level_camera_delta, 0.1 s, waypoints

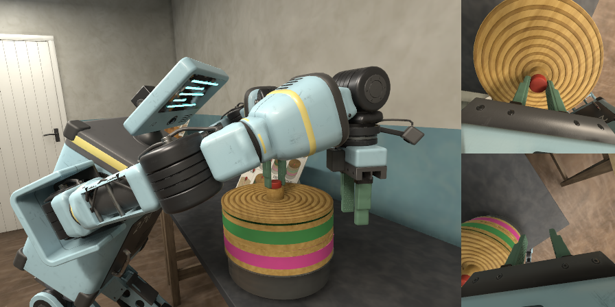R 207 202 463, 0 100 0, 0 0 -100, 45. L 105 215 708, 0 100 0, -91 0 -42, 32. Base. Camera 1267, -1 18 98, 100 6 0

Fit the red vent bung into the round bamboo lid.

R499500499499501500500 L500507500500501499526 B500500500
